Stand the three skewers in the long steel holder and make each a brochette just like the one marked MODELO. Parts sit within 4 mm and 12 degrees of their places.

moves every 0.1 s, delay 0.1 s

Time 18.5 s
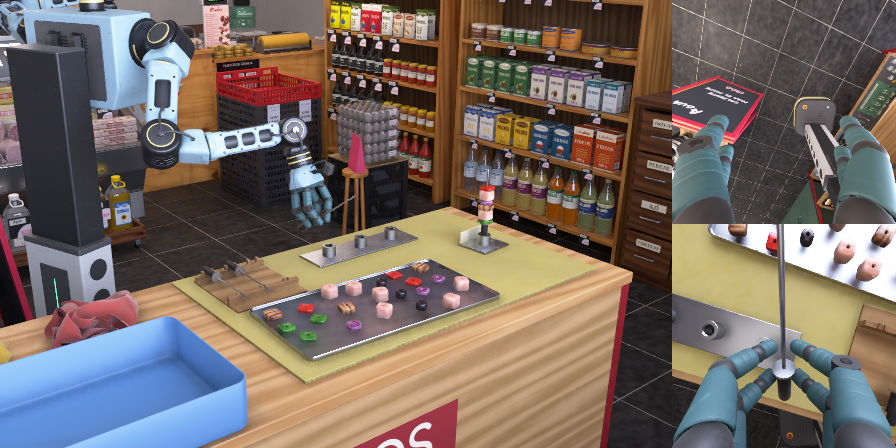C520 R493659695534591477446499416012t519486631i519514631m481515632r481485632e404611681 L322593878500600500586500448112t519566631i519434631m481434631r481566631e256550841

R530494525490488482500m500496499r500504498e507504505
R530495525491488481500e505508509
R530496524491488480500e501514516
R530497524492488480500e500515518
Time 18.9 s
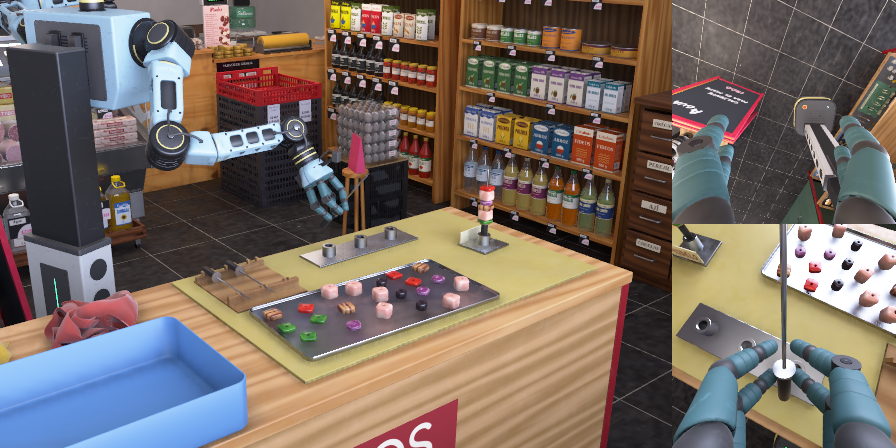C520 R505657704556578474458499409012t519486631i519514631m481515632r481485631e406614684 L322593878500600500586500448112t519566631i519434631m481434631r481566631e256550841

R530498524493488480500e501514517
R531498524494488480500m500495498r500504499e500516522
R532500524494488480500e500518527
R534502525495488479500e500521535
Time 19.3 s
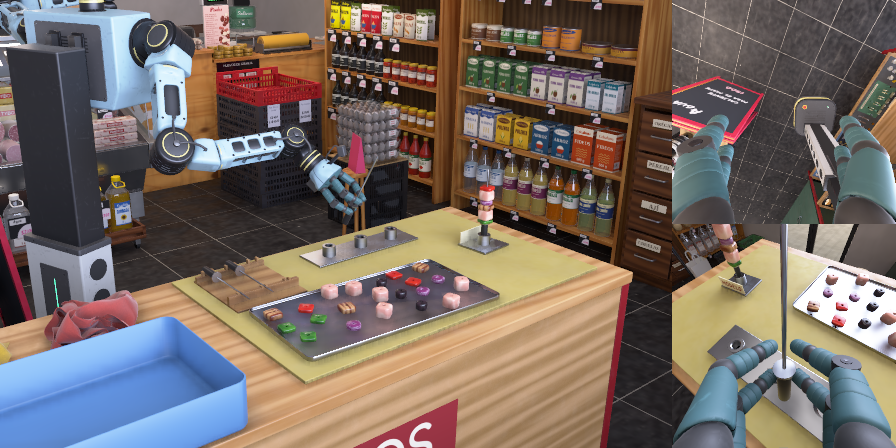C520 R516656713576560477471500404012t519486631i519514631m481515631r481485631e407619692 L322593878500600500586500448112t519566631i519434631m481434631r481566631e256550841

R536504526495489479500e501522543
R537506527496489479500r500505498e504522553
R537509527497489481500e508520561
R529512523498491485500e508515559
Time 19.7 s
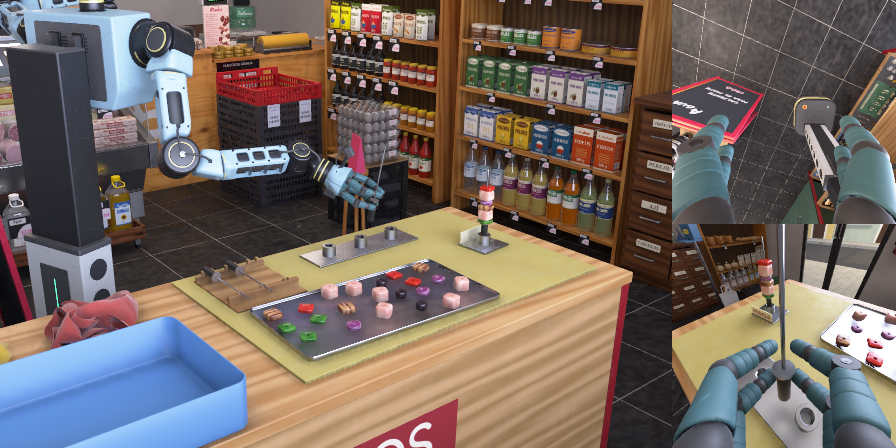C520 R530656723591538485484500401012t519486631i519514631m481514631r481485631e408627709 L322593878500600500586500448112t519566631i519434631m481434631r481566631e256550841

R520514516499494490500r500505498e507510552
R510512509m500495498e504505537
R504508504500498498500e502503524
R500504501500499499500r500506499e500501512
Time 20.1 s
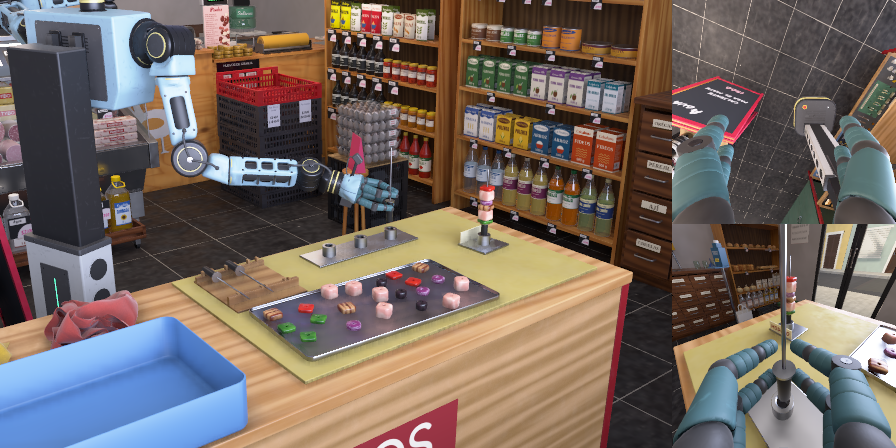C520 R537659729596527492492499400012t519486631i519514631m481514631r481485631e410629723 L322593878500600500586500448112t519566631i519434631m481434631r481566631e256550841

hold
hold
Rr500506498
hold
